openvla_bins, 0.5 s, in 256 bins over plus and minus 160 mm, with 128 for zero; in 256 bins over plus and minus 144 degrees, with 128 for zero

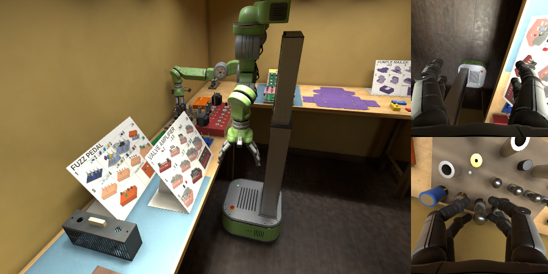R -187 -229 1618, 5 86 51, 6 51 -86, 31, tips 18 -24 147, 18 24 147, -18 24 147, -18 -24 147. L 132 89 849, 4 86 51, -98 -6 18, 126, tips 18 74 147, 18 -74 147, -18 -74 147, -18 74 147. Base. Camera 722, -4 -86 -51

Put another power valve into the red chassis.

128 125 126 128 128 128 0 128 144 122 128 106 119 128 105 119 128 151 119 128 128 128 128 128 128 255 128 128 128 128 128 128 128 128 128 128 128 128 128 128 128
